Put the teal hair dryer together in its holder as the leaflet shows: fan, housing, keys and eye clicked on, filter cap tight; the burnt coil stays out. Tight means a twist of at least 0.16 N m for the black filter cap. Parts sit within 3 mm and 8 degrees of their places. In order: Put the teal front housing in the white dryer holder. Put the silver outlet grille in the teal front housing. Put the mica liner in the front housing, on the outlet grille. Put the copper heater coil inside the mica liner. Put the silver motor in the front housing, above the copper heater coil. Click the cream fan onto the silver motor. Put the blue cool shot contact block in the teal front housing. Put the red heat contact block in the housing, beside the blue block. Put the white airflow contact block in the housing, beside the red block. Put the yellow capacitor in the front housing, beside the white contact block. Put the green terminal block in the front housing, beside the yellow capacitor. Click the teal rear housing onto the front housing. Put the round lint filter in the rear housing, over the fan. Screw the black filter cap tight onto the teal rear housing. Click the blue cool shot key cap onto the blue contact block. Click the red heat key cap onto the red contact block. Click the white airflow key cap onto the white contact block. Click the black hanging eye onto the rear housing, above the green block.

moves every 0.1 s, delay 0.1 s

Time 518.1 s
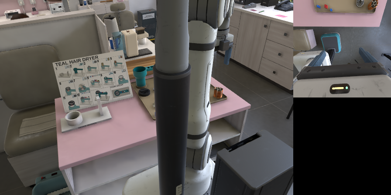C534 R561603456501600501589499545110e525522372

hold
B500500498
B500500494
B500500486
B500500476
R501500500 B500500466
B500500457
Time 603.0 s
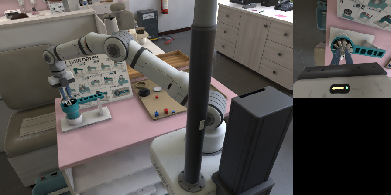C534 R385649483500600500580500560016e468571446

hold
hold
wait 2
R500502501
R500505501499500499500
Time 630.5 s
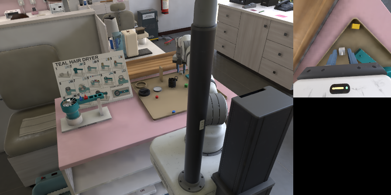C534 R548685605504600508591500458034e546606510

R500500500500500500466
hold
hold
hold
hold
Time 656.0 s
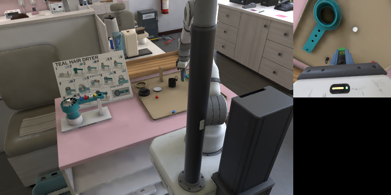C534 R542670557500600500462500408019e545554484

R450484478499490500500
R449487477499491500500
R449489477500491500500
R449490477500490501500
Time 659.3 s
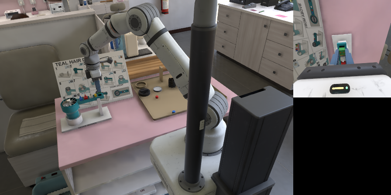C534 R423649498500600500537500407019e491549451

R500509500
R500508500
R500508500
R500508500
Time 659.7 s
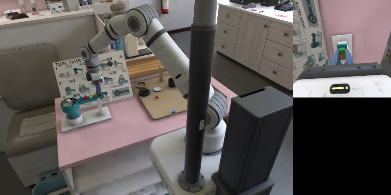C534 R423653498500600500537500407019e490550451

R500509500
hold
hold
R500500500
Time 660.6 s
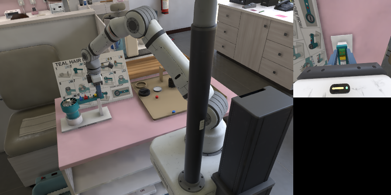C534 R423655498500600499537499407029e489551452

R501498500
R501491500
R504484501500499500500
R518482508500494500500
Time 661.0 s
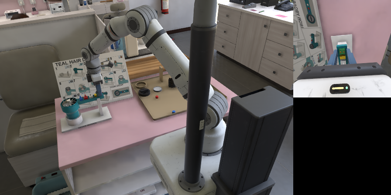C534 R424652499500600499537499407029e490550451

R535486515500488500500
R547495520500485500500
R550503521500485500525
R550508521500485500500
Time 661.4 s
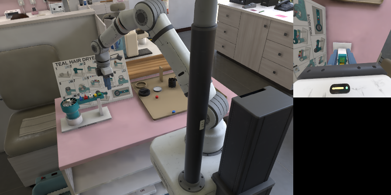C534 R440650506500600499554500416029e500544453

R551509522500485500500
R552509522500484500500
R551509522500484500500
R551509522500485500500
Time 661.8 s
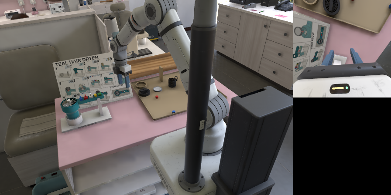C534 R458653515500600499570500428054e507542456

R551509521500485500500
R551508522500485500500
R551508522500485500500
R551509522501484500500
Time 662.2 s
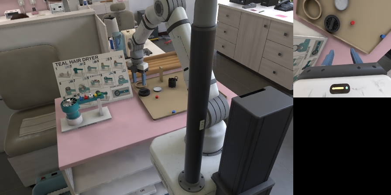C534 R482657527499600499585500447054e518542463

R551509521501484499500
R551509521500485499500
R550509522500485500500
R550509522500485500500
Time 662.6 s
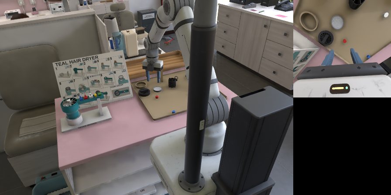C534 R500660535500600499593500465054e524543467

R551508522500485500500
R551509521500485500500
R551509522501484500500
R551509522501484500500
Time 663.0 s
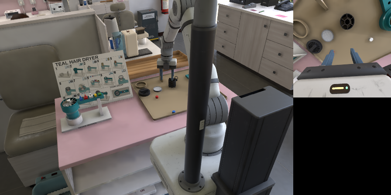C534 R520664545499600499599501486054e533546474

R551509522500485499500
R551509522500485499500
R550509522501485500500
R551509521501485500500
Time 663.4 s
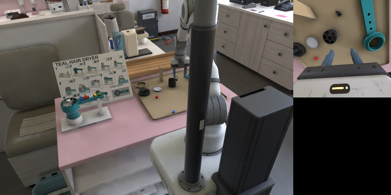C534 R543668556500600500599500511054e545553483

R551509521500485500500
R548509521500485500500
R544509519500486500500
R534510514501491499500
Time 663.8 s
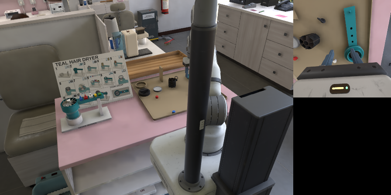C534 R563672566499600499595501531054e555561490

R523512509501496499500
R511511505
R504508502500500500500
hold
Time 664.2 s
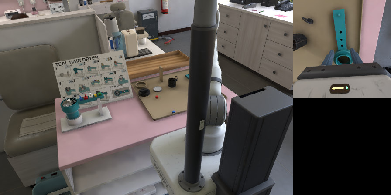C534 R569677568500600500594500535054e558565493

R500501500
hold
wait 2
R500507500
R500515500
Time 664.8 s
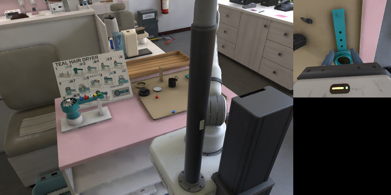C534 R569677569500600500594500535054e558566493

R500523500
R500525500
R499521500
R500512500
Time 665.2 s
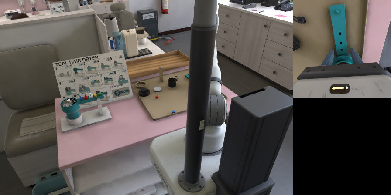C534 R569686569500600500594500535054e559570496

R500505500
hold
hold
R500499500500500500471
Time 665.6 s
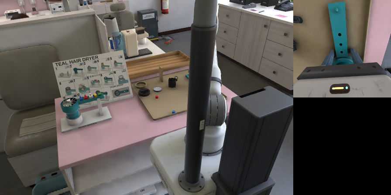C534 R569689569500600500594500535054e559572497

hold
hold
hold
hold
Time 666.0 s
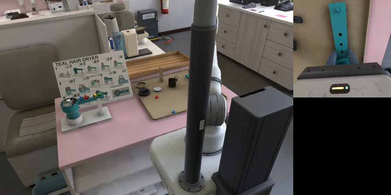C534 R569688569500600500594500535036e559572497

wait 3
R499491499
R497481498500502500500
R488468494500506500500
R477462488500510500500
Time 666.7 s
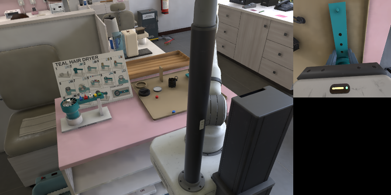C534 R569685568500600500594500534035e559570495

R465464483500512500500
R457472478500513500500
R452480476499513500500
R451484475499513500500
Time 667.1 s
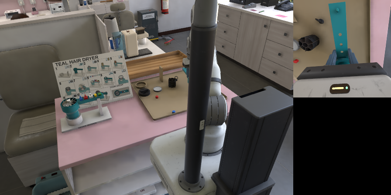C534 R556671561500600501598500518035e551557487

R450487475499513500500
R450488475500514500500
R450489475500514500500
R450489475500513500500
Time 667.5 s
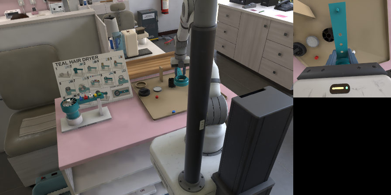C534 R533665549501600501600499497035e539547476

R450489475499513500500
R450489475499513501500
R450489475500513501500
R450488475500513500500
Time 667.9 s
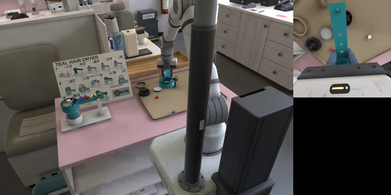C534 R516661539501600500598499480035e532543470

R450489474500513500500
R450489475500513500500
R450489475500513500500
R450488476500513500500
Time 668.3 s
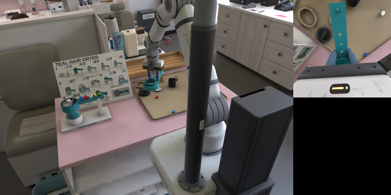C534 R495657528501600500593500462035e524539462

R450489476500513501500
R450489475499513501500
R450489475499513501500
R449489475500513500500
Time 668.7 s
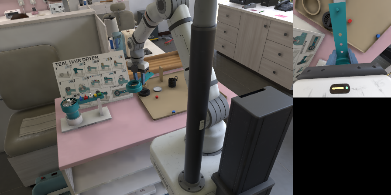C534 R473652516500600500583500444035e515538454

R450489475500513500500
R450489475500513500500
R450489476500513500500
R450489476500513500500
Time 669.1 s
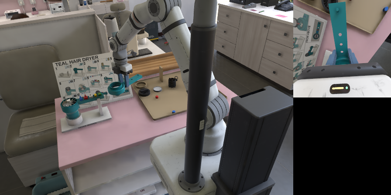C534 R455648506501600500572500431035e509538450

R450489475500513501500
R450489475500513501500
R450489475500513500500
R449490475500513500500
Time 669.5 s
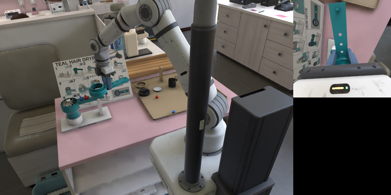C534 R434643495500600500558500418035e500541446

R449491475500513501500
R452494476500512501500
R460503480500509500500
R470511485500506500500
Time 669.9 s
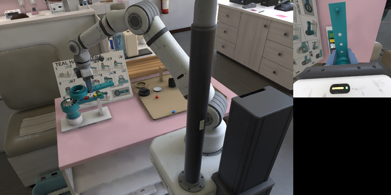C534 R414640484500600500542500409035e489546442

R483514492
R494511497
R499509500
R500507500
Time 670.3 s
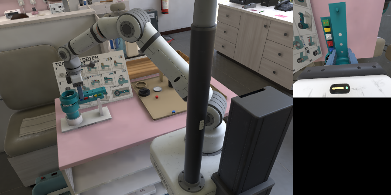C534 R406644479500600500537500407035e483551442

R500505500
hold
hold
hold
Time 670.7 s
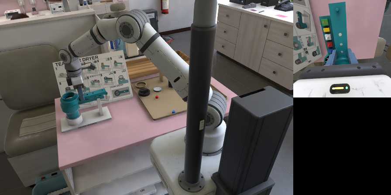C534 R406647479500600500537500407035e483552442

hold
R495500508
R490501516500500501500
R486502521
R486502520500500502500
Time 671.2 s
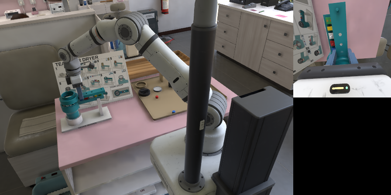C534 R403647483500600500537500407035e481554444

R490504515
R495506509
R498508504
R499509501
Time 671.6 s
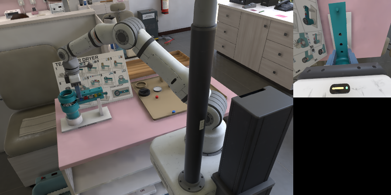C534 R399649489498600500537500407035e478559448

R500511499
R500511499
R500510500
R501508500
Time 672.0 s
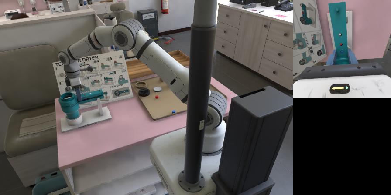C534 R399654489498600500537500407035e476561448

hold
hold
R500501499
hold
hold
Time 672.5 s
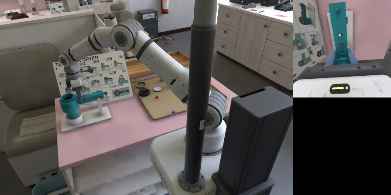C534 R399655489498600501537501407035e476561448

R500504500
R500507500
R500510500
R500512500
R500513500
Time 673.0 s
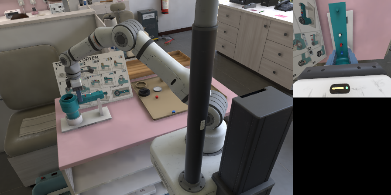C534 R399655489498600501537501407035e476562448

hold
hold
R500506500
R500501500499501499513
R500500500
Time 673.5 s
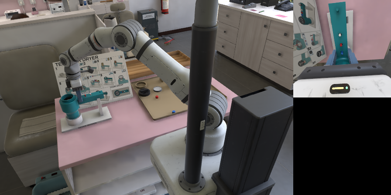C534 R399655489498600500537501407035e476562448

hold
R500499499500500500500
R500497499
R500490500
